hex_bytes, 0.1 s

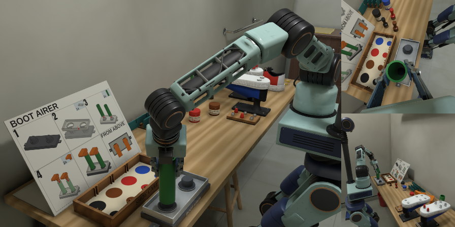R -8 521 794, 1 86 50, 100 0 -2, 43. Base. Camera 663, 0 41 91, 100 0 0

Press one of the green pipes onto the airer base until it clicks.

7FA7FE806800800800C33800800800
